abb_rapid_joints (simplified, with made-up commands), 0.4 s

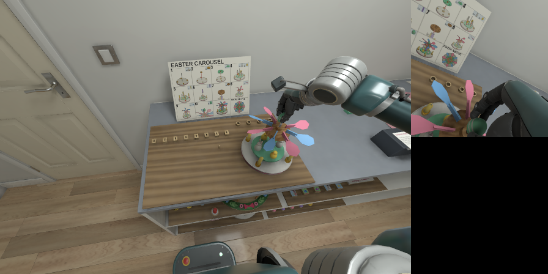R joints 90 86 -82 126 63 -77 60, 464 -337 249, -1 0 -100, 95 -31 -1, 18, tips 15 30 124, 24 62 126, 6 66 125, -10 42 56, -22 42 50. Torso joints 753. Base. Camera 126 -17 618, 61 -9 -78, -15 -99 0
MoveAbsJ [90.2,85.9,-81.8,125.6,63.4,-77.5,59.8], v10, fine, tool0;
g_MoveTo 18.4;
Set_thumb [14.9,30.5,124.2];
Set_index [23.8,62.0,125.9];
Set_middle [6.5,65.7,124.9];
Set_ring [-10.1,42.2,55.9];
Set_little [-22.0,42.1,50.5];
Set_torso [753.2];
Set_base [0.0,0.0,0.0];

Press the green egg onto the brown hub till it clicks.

MoveAbsJ [88.7,87.3,-82.6,124.3,62.3,-74.3,57.5], v50, fine, tool0;
g_MoveTo 3.5;
Set_thumb [15.8,42.7,120.9];
Set_index [22.6,56.3,124.2];
Set_middle [6.3,60.7,123.3];
Set_ring [-10.2,42.4,55.8];
Set_little [-21.4,41.7,50.7];
Set_base [-0.2,0.0,0.0];
